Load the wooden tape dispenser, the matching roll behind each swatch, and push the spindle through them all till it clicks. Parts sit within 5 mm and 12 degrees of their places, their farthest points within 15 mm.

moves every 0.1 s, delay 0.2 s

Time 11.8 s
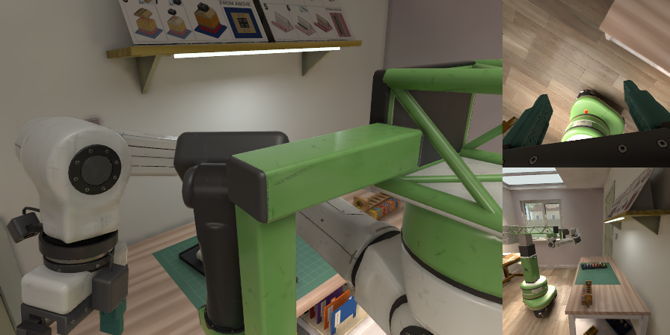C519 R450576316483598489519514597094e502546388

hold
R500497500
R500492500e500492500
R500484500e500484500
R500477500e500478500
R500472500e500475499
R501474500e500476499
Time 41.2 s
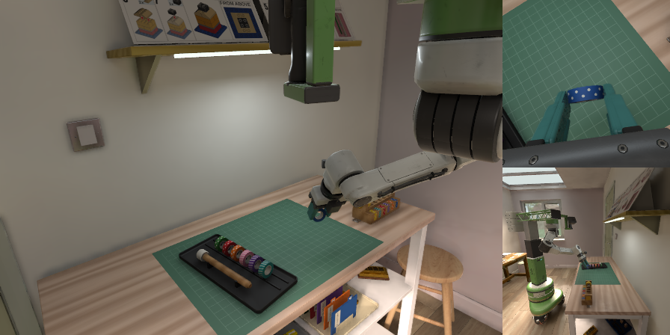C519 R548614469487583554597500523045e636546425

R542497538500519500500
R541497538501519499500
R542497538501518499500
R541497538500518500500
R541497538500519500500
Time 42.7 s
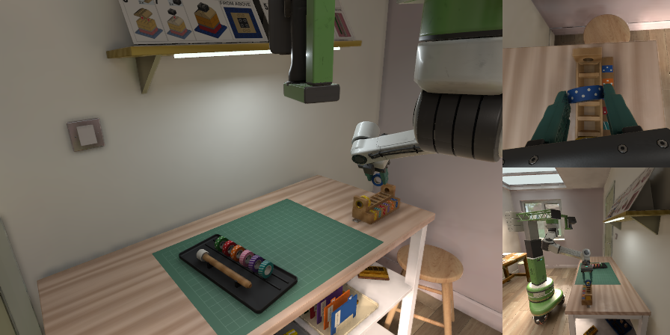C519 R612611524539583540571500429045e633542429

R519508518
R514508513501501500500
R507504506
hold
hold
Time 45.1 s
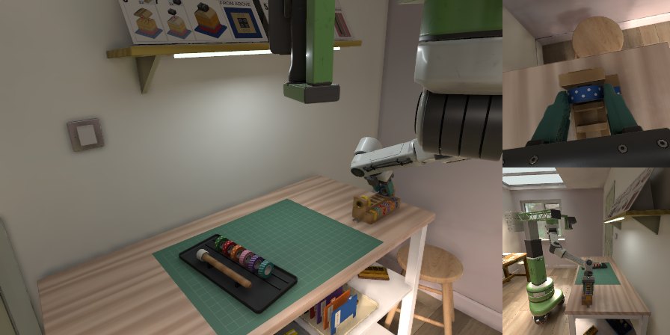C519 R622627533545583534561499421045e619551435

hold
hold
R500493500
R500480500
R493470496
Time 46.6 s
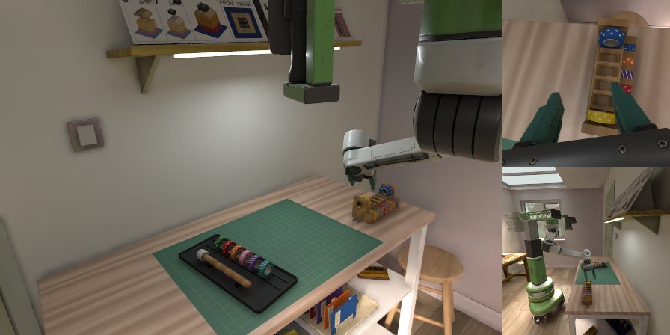C519 R594614518530580551585502447063e633545428

R450502471502482500500
R450501471502482501500
R450502470502483501500
R450502470502483500500
R450502470502482500500
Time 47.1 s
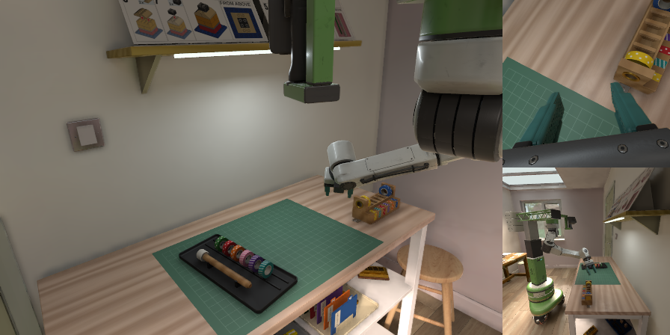C519 R567615504512578561597504476063e632548427

R450501470502482500500
R450501470502482500500
R450502469502482500500
R451502469502483501500
R450501469502483501500
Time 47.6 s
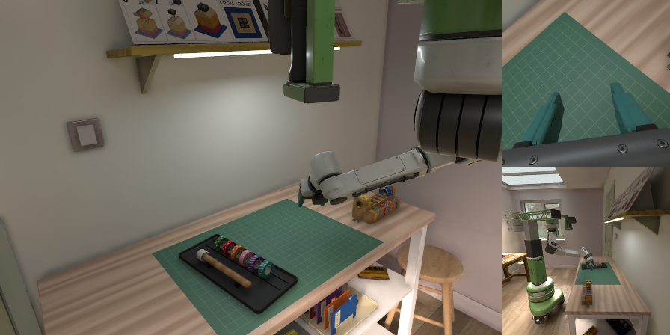C519 R540615489492576565600504508063e625551431

R450501470502482500500
R451501469502482500500
R453502470502482500500
R458502473502482500500
R465502477502481501500
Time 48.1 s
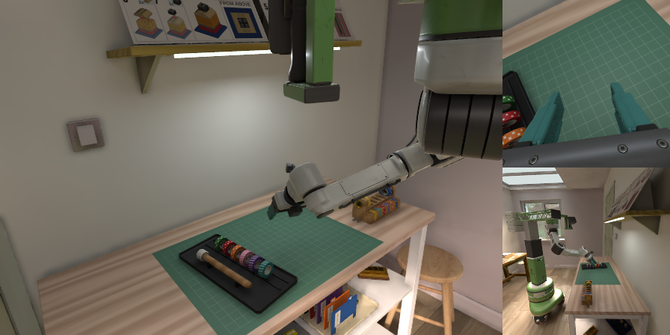C519 R514616474472573562592503539063e613554438

R471501481503481501500
R476502484503481500500
R473504483502485500500
R466508478
R464513476
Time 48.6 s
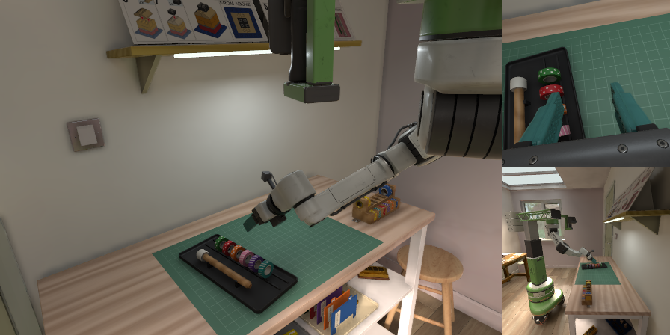C519 R495618463452571552574500567063e604553442

R473518481
R485516490
R494509496
hold
hold
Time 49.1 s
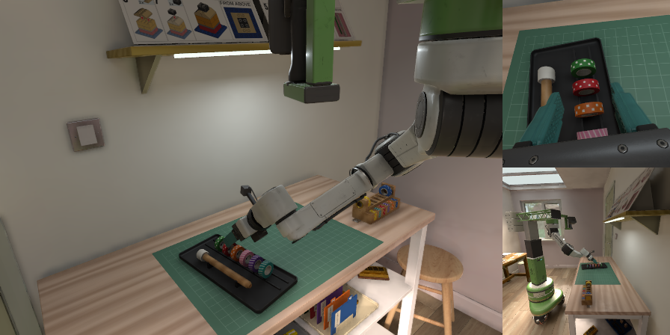C519 R481625455449570550570500572063e590560442

R501508500
R501517500
R500520500
R500518499500499500500
R500514499
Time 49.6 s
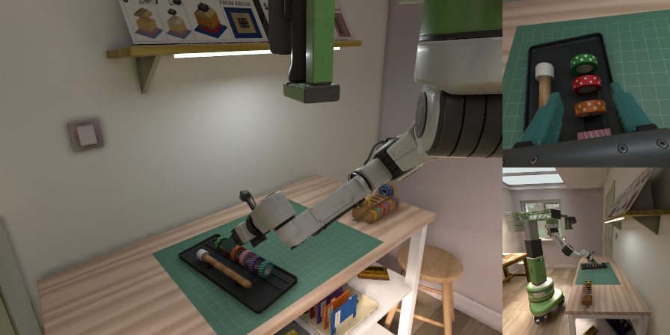C519 R481629454449570550570500572063e590563441

R501510499
R500504500
hold
R500500500
hold
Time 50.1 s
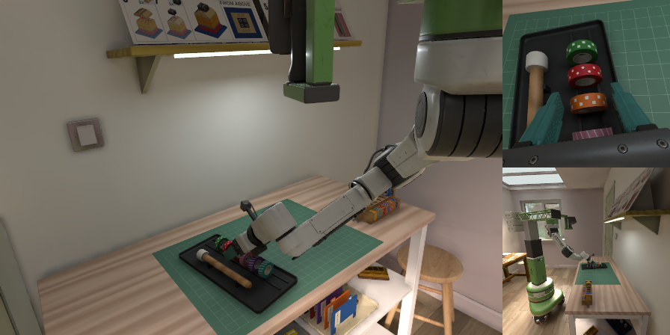C519 R481635454448570549569500572063e589566439

hold
hold
R500499500500500500478
hold
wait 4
R500500500
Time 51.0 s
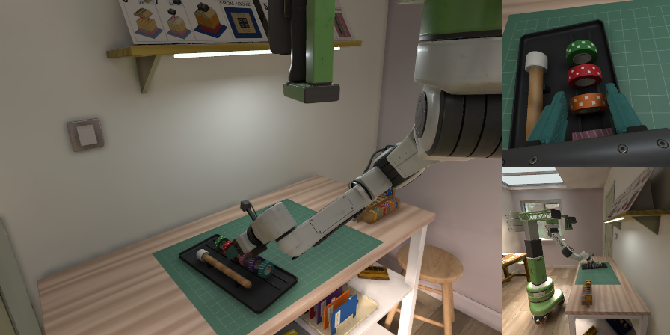C519 R481635454449570549569500572047e589566439

hold
R500498500
R500486500
R501471501
R508459505
R516456510500501500500
R524466515500505501500
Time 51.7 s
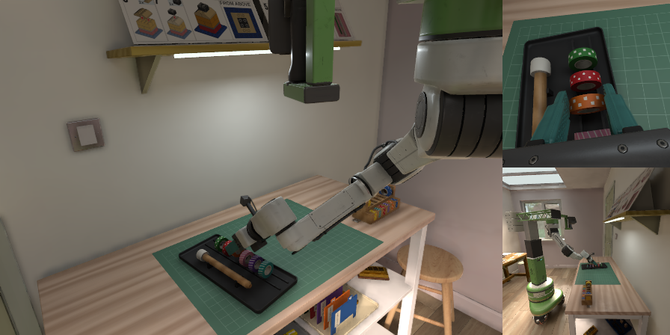C519 R481629454448570549569500572045e590563441

R529481519500511500500
R533491522500515500500
R536494524500518500500
R543496528500519500500
R548497531500520500500e529504488
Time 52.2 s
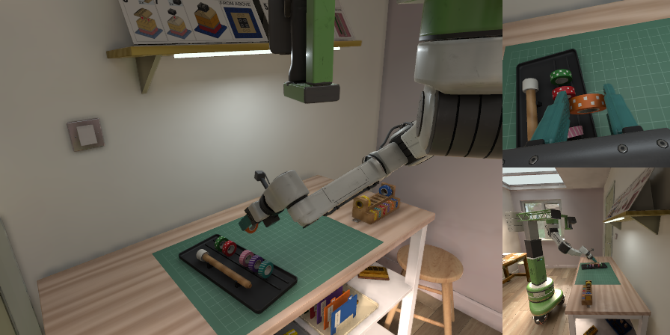C519 R494615462455570556578500563045e601553443

R552498533501520500500
R552498533500519500500
R552497533500519499500
R552497533500519499500
R552498532500519500500
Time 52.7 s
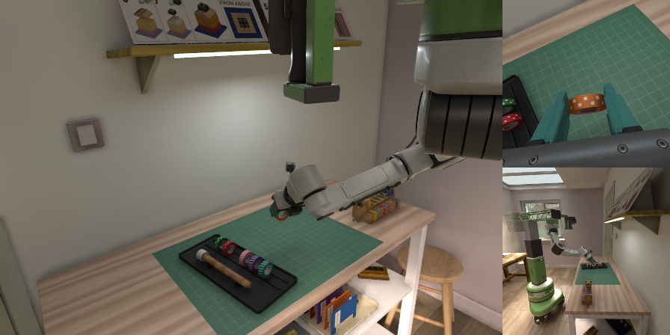C519 R519614477476570568595501532045e616554436

R553497532500519500500
R553497531500519500500
R552497531500519500500
R552497531501519500500
R552497531500519499500
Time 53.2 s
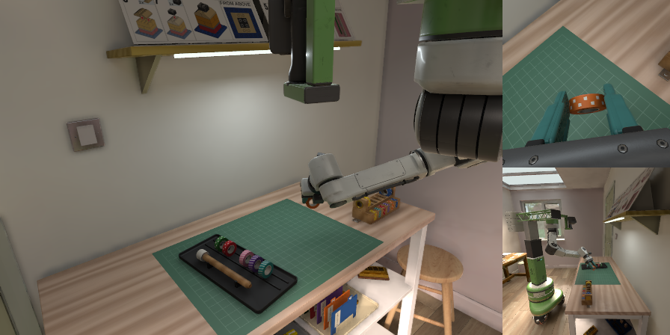C519 R547612493501570571600501498045e627552430

R552497531500519499500
R553497530500519500500
R552498530500519500500
R552497530500519500500
R552497529500519500500
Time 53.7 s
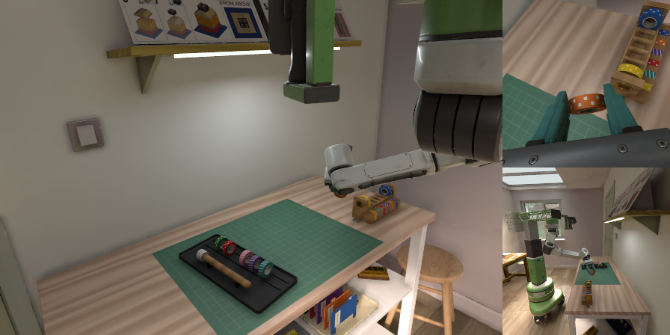C519 R575611508525570567594500465045e632551426

R551497528500519500500
R546498525500519500500
R540498522501519499500
R533499518501517499500
R528500516500514500500
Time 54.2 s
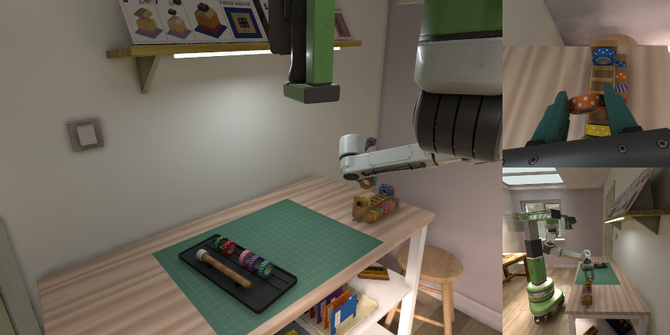C519 R603610522546571554576501435045e630550428

R525505514500508500500e491498507
R522508513
R514507508
hold
hold
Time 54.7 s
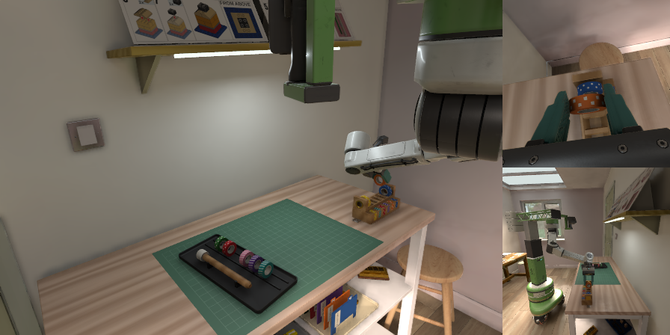C519 R618612530556570544561500421045e625550432

hold
hold
R499509500
R499518500
R499523499
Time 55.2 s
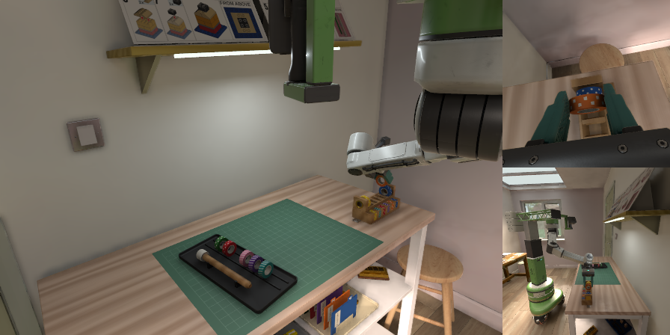C519 R619613530556570544562500421045e625550432

R500521499
R500516499
R499512499
R500509500
R500508500
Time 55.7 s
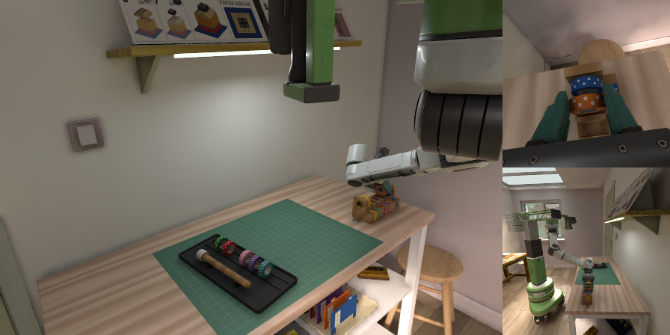C519 R619623530556570544561500421045e622556432

R500505500
hold
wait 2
R500499499500500500517
hold
hold
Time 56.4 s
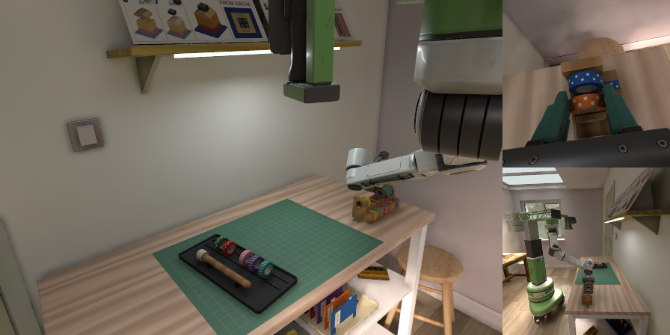C519 R619626530556570544562500421045e620557432

hold
hold
hold
hold
hold
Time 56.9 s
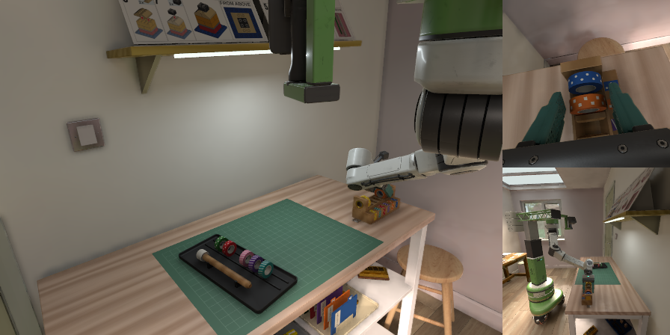C519 R619626530556570544562500421062e621557431

R500492500
R500479500
R494470495500499500500
R483469486499498500500e514484499
R474477480499494500500e516488495
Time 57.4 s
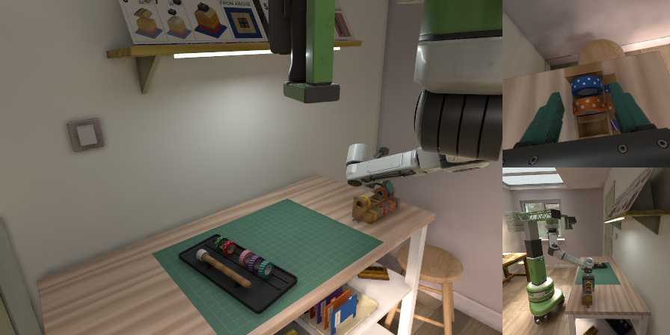C519 R619621530556570544562501421062e622556431

R473488481500488500500e518493490
R470497478500483500500
R462500473500481500500
R455502467500480500500
R453503465500480500500
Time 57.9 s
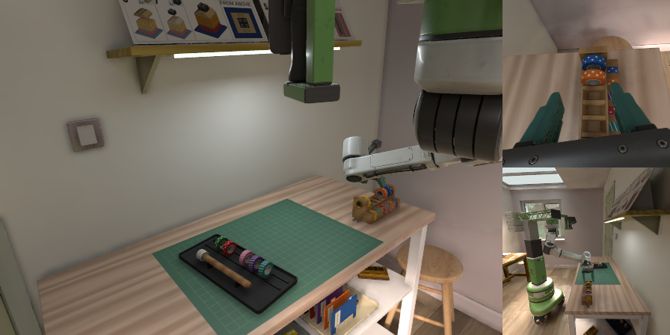C519 R604613520546570554576500435062e631551427

R453502465500481500500
R452502465499481500500
R452503465499481500500
R453503464500481500500e499500501
R452502464500481500500
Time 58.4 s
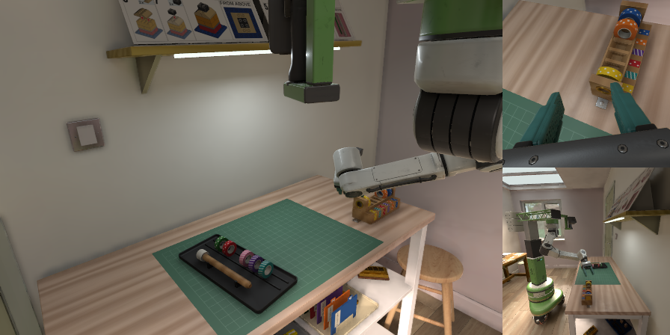C519 R579614503525570567594500465062e635553422

R452501464500481500500
R452502464500481500500
R453502464499481500500
R452502463499480501500
R453502463500480501500
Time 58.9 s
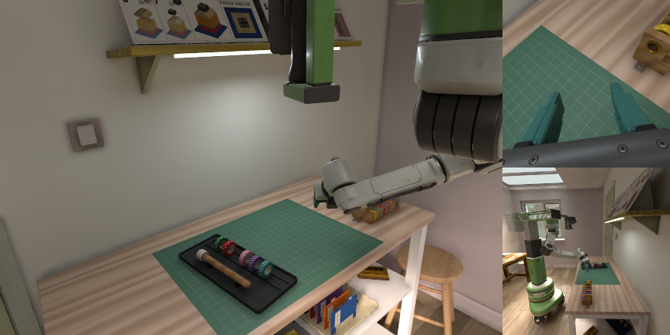C519 R553615485501570571600499499062e633553424

R453502463500481500500
R452502463500481500500
R453502463499481500500
R456502464499481500500
R461502468500481500500
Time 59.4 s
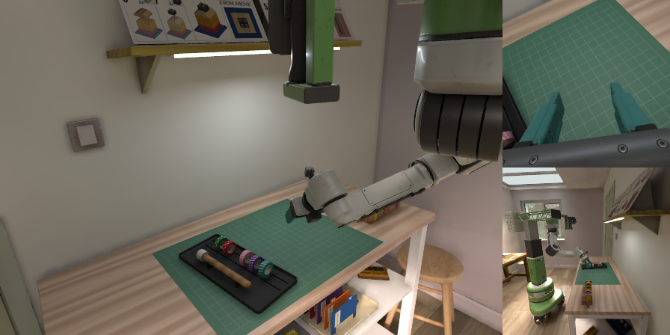C519 R528616467477570567594500533062e625555430

R468502473500480500500
R474502478500480500500
R478502481500481500500e497492506
R476505480499485501500
R468508474499491501500
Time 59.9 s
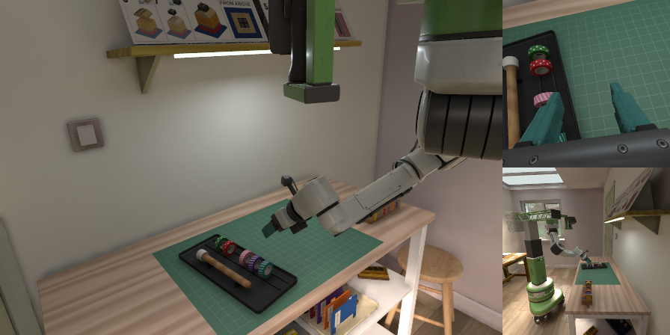C519 R509617453455571555577499564062e616554436

R466513472
R474518478
R486516488
R494508495
hold
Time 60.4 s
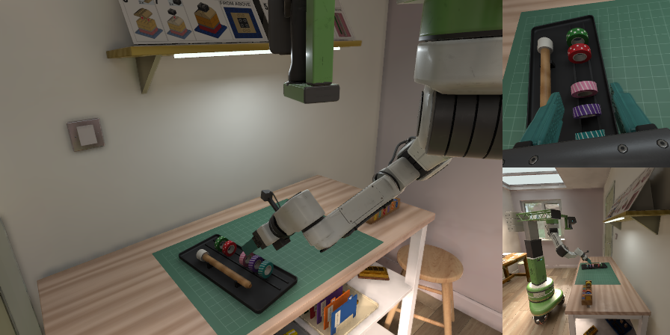C519 R495624442449571549570501572062e604561438

R500500499
hold
R501501500
R501509500
R501518499501499499500
R501521499
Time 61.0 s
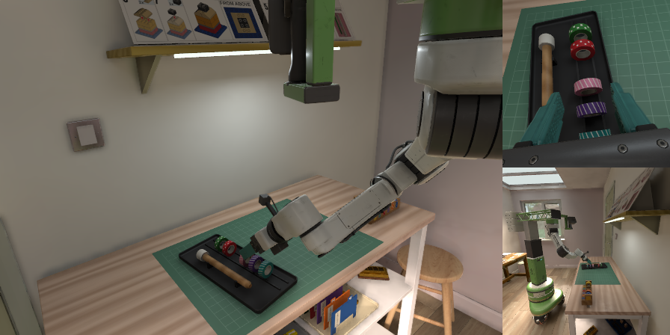C519 R494626441449571549570501572062e602564437

R500518499
R500514499
R501510500
R501505500
R500502500
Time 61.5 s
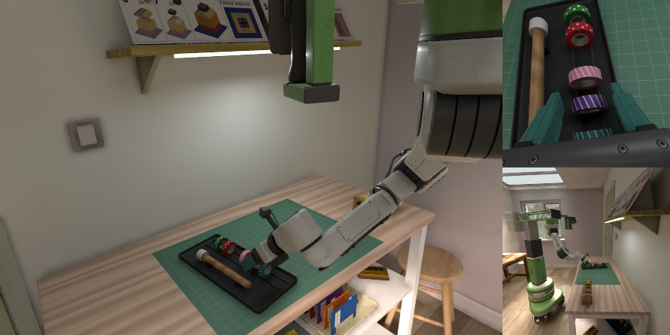C519 R494635441449571549569499572062e601568435

hold
hold
hold
R500499500500500500478
hold
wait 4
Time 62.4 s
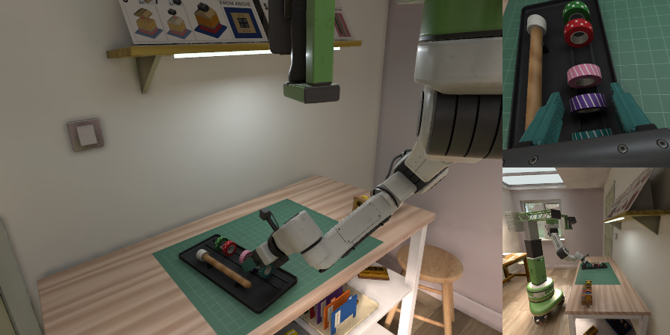C519 R494636441449571549569499572062e601568435

hold
hold
R500492500
R500479500
R504466503e507483507
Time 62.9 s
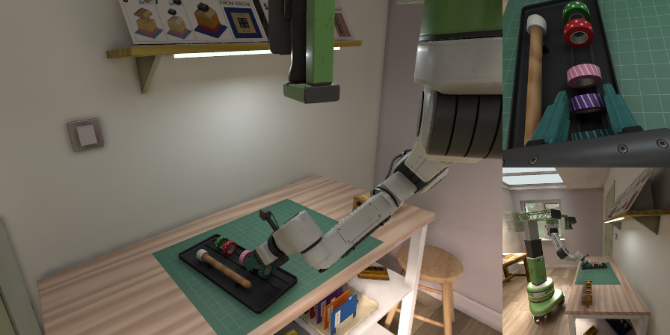C519 R494636441449571549569499572045e601568435

R510457508
R517460515500503500500
R523473520500508500500
R527485523500513500500
R529492524500517500500
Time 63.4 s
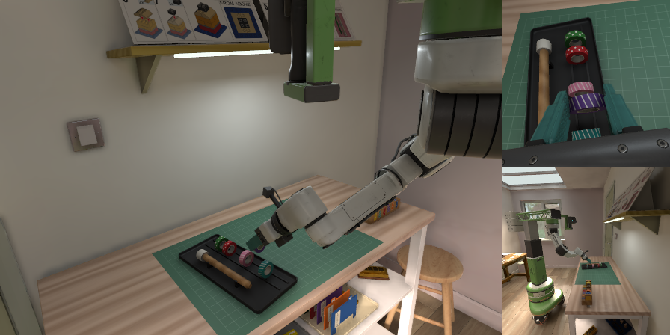C519 R498619444450571550570499571045e606558439

R532495527500518500500
R538497531500519500500
R543498535501520500500
R545498536501520500500
R545497536500519500500e524499486
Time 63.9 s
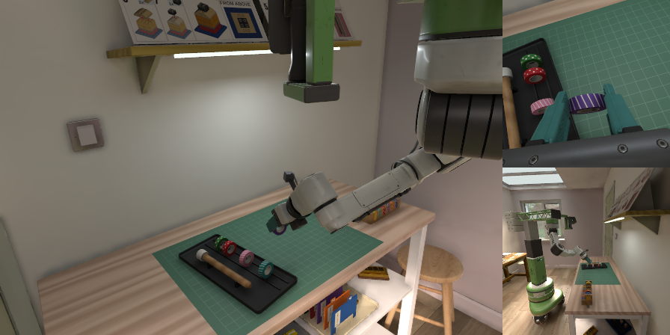C519 R515614457466571562587500549045e617556435

R545497536500519500500
R545497536500519500500
R545497536500519500500
R545497535500519500500
R545497534500520500500
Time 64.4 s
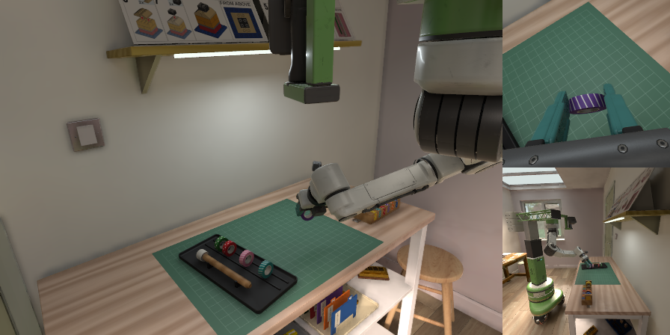C519 R539613475489571570599500516045e628554427

R545497534500520499500
R546497534500519499500
R545497534500519500500
R545497534501519500500
R545497533501519500500
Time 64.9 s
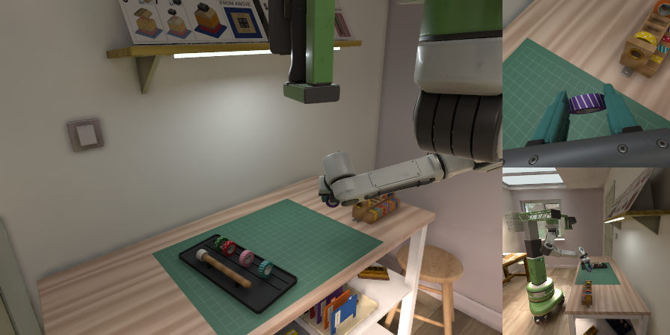C519 R564612492514571569598500481045e634552424

R545497533500519500500
R544497533500519500500
R544497533500519500500
R541497529500519500500
R535497524500519500500
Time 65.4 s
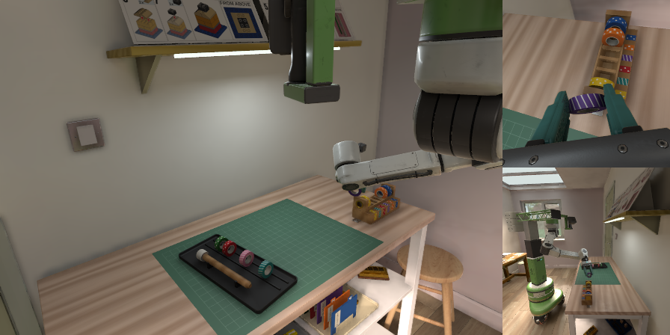C519 R588611509536571560586500449045e634552424

R529499520500518499500
R526500519500516499500
R524503517501511500500
R521507516
R516508512
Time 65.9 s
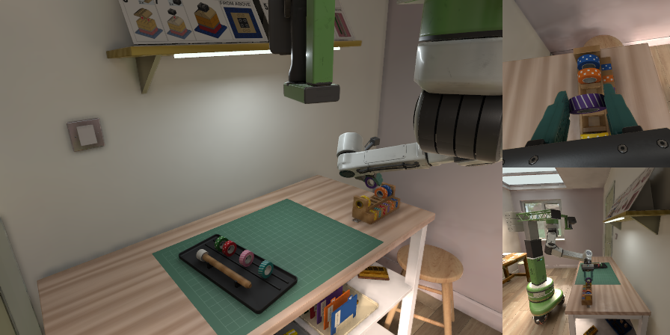C519 R607610521554571545564499424045e627552429

R507504507
hold
hold
hold
R500509499
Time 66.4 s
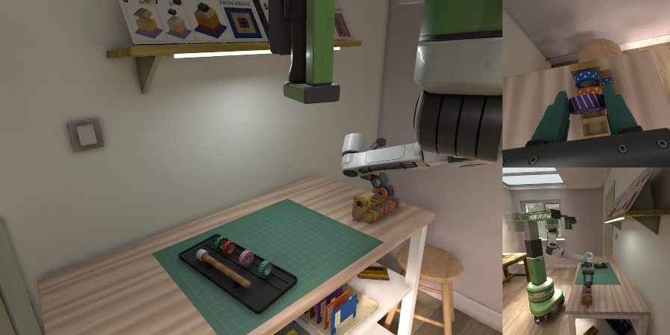C519 R613613526556571544561501421045e626552430

R500519500499500499500
R499524500
R499522500500499500500
R500517499e497506499
R500512500
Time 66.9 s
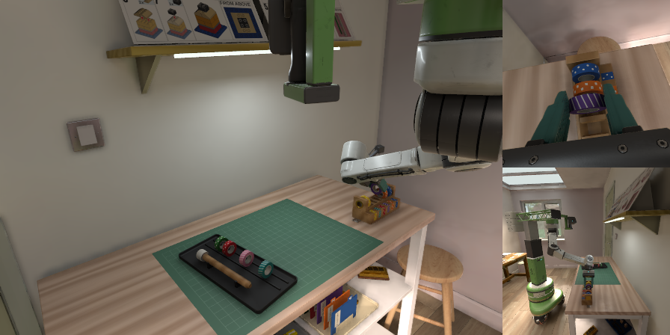C519 R613620526556571543561499421045e623556431

R500509500
R500508499
R500505499
hold
hold
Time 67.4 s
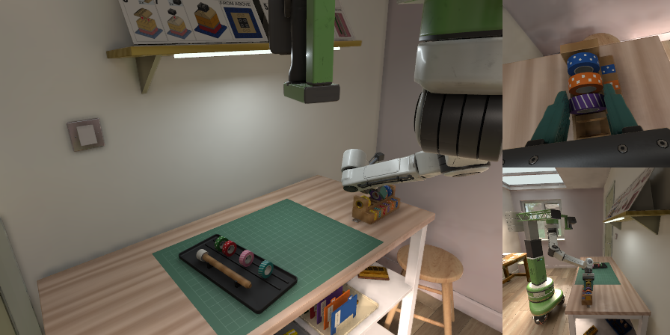C519 R613626526556571544562500422045e622558430

hold
R500499500500500500517
hold
hold
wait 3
R500492500
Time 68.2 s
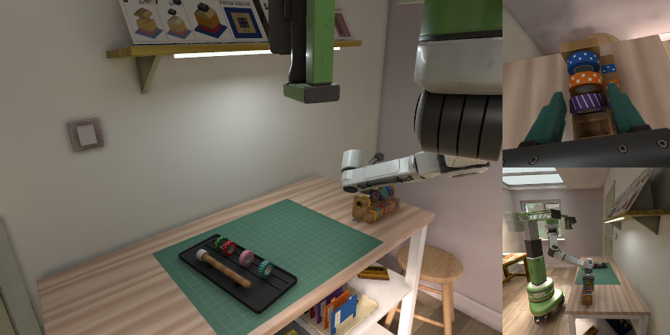C519 R613627526556571544562500422060e621559430

R500479500
R493470496
R480469489500499500500
R471476485500494500500
R471487486500487500500e511492497
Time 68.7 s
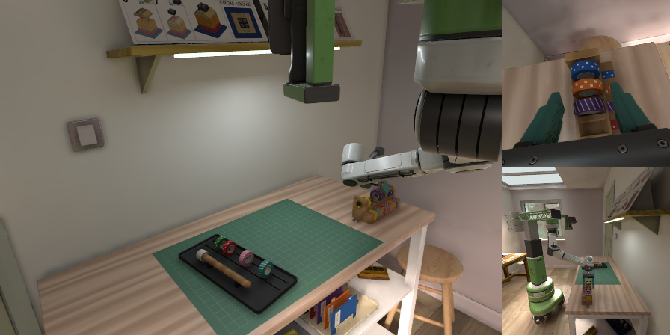C519 R612619525556571544562500422062e624555430

R467496485500483500500
R457500480500481500500
R449502476500481500500
R446503474500481500500
R446502474500481500500
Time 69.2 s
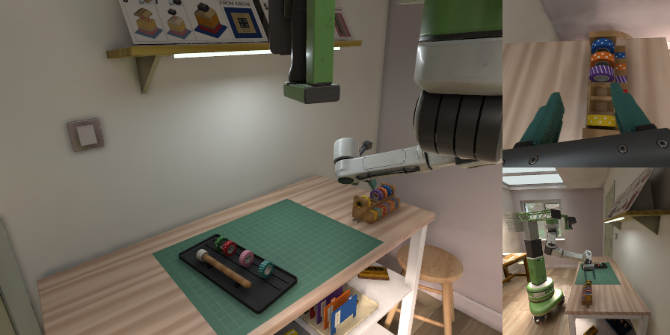C519 R594613518544570555578500438062e629553428

R446502474500480500500
R447502474500480500500
R447502474500481501500
R446502473500481501500e488499508
R446502473500481500500e485499510
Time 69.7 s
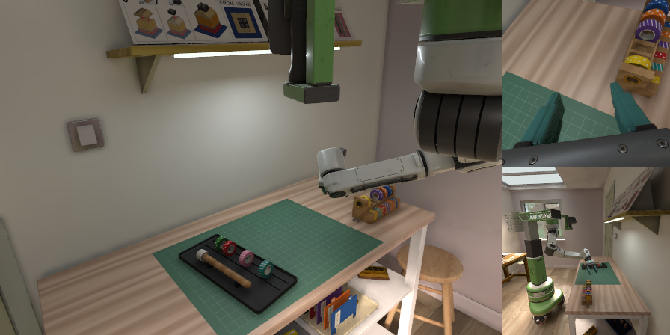C519 R566614505523570568595500469062e627555429

R447501473500481500500
R446502472500481500500
R446502472500481500500
R446502472500481500500
R447502472500481501500
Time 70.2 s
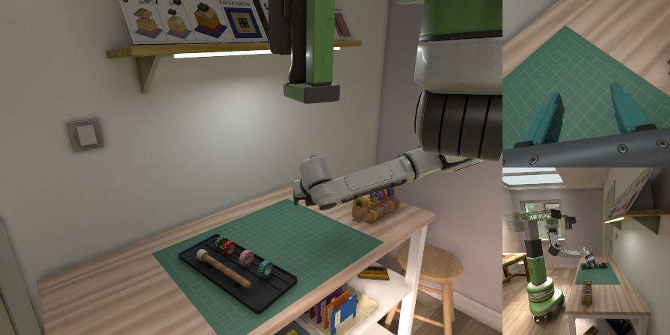C519 R537615492498570571600500502062e619555434

R446501471500480501500
R448502471500480500500
R450502473500481500500
R456502476500481500500
R463501479500481500500
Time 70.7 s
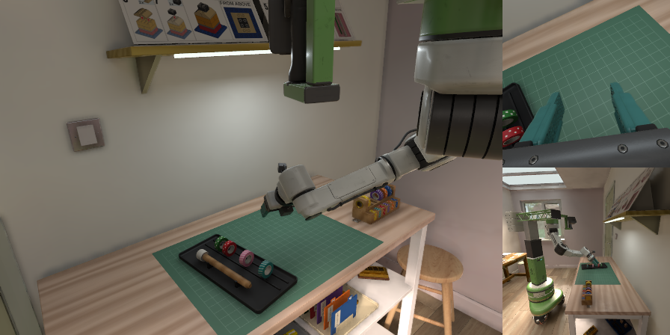C519 R509616479474570566593500537062e606556440

R470502483500480500500
R475502486500480501500
R473504484500484501500
R464508479500491500500
R462514478
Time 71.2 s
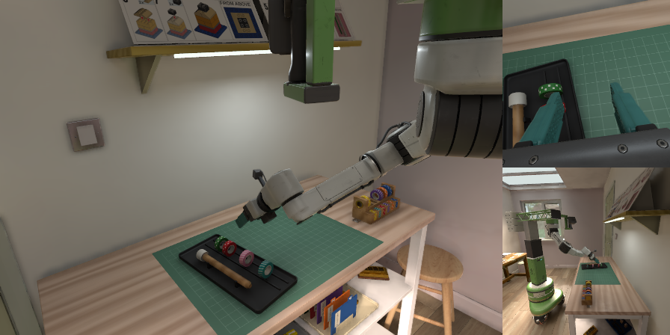C519 R489618469453570554575500566062e598553444

R471518484
R484515491
R493508496
hold
hold
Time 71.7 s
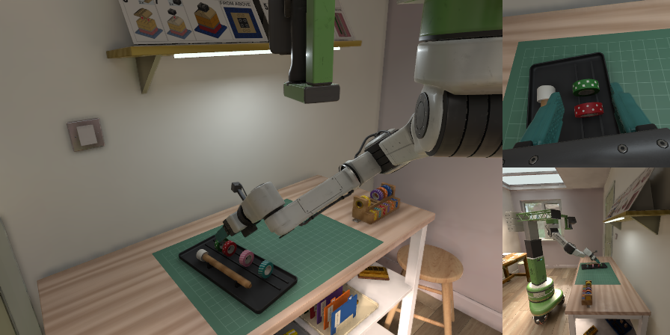C519 R474624461449570550570500572062e584559444

hold
R501509499
R501518499
R501521500
R500518500
R500514500
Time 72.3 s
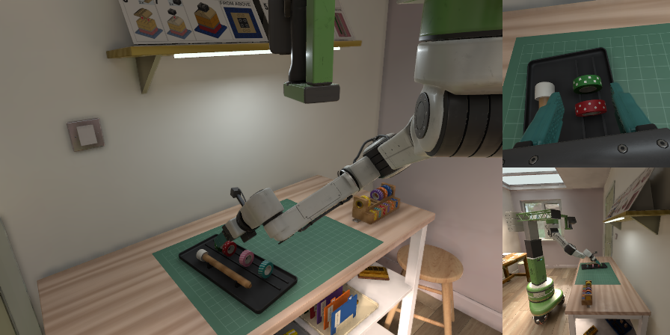C519 R474629461449570550570500572062e584562443

R500510500
R500505499
hold
hold
hold
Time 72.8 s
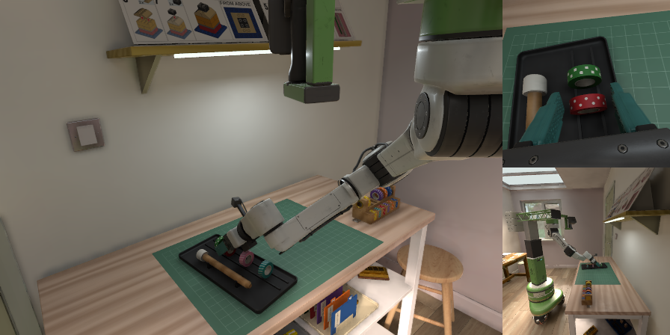C519 R474635461449570550570500572062e583566441

R500499500500500501478
hold
R501500500500500500500
hold
hold
hold
